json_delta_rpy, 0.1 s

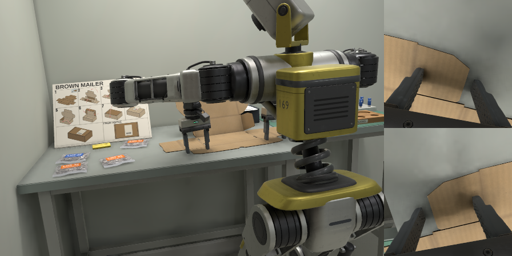R 408 -140 15, 0 6 -100, -3 100 6, 68. L 398 190 14, 0 -6 -100, -2 100 -6, 68. Base. Camera -792 494 386, 95 -23 -23, -25 -97 -7

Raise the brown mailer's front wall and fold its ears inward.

{}
